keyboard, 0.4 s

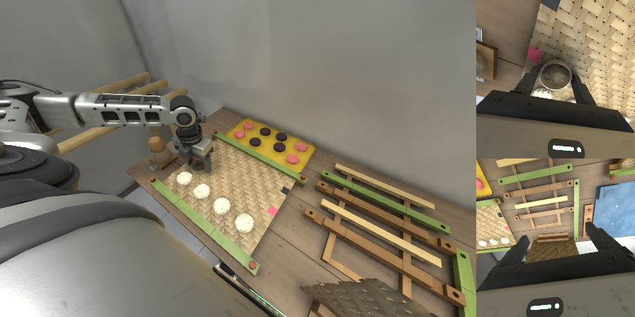R 404 125 78, 0 100 0, 85 0 -52, 110. L -134 424 344, 0 100 -1, 90 0 -43, 65. Base. Head 31 49. Camera 1222, 0 75 66, 100 0 0

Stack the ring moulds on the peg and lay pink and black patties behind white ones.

L> r6 x13
